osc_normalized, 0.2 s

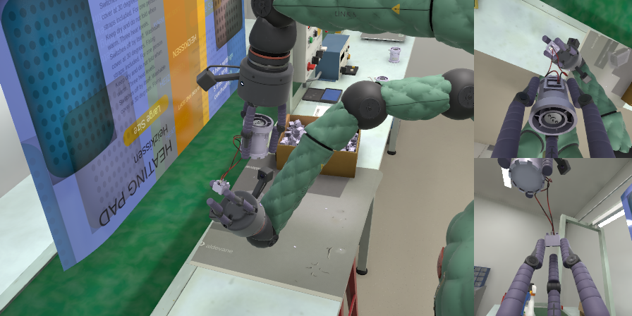R 585 224 387, 11 59 80, 61 -68 42, 25. L 522 196 488, 16 4 -99, 77 -63 10, 48. Camera 259 896 937, 33 -78 -54, -93 -36 -5

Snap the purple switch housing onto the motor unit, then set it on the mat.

[0.000, 0.000, 0.013, 0.000, 0.000, 0.000, 1.00, 0.000, 0.000, 0.000, 0.000, 0.000, 0.000, 0.25]
